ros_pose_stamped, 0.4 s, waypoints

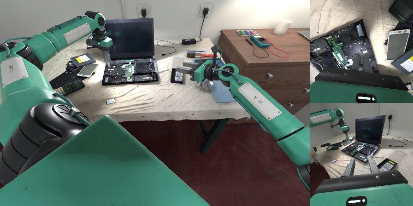R 609 333 188, -1 97 -26, 100 0 0, 40. L 471 757 113, 1 -2 -100, -30 95 -2, 12. Camera 113 56 578, 48 44 -76, 67 -74 0
right_pose: {position: {x: 0.6092, y: 0.3330, z: 0.1885}, orientation: {x: -0.561, y: -0.562, z: -0.428, w: 0.432}}
right_gripper: {position: 0.0404}
left_pose: {position: {x: 0.4715, y: 0.7565, z: 0.1125}, orientation: {x: -0.152, y: 0.988, z: -0.012, w: 0.002}}
left_gripper: {position: 0.0118}

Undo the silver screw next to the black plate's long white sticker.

right_pose: {position: {x: 0.6088, y: 0.3332, z: 0.1887}, orientation: {x: -0.559, y: -0.563, z: -0.429, w: 0.432}}
left_pose: {position: {x: 0.4716, y: 0.7588, z: 0.1124}, orientation: {x: 0.328, y: 0.944, z: -0.011, w: 0.006}}
left_gripper: {position: 0.0004}
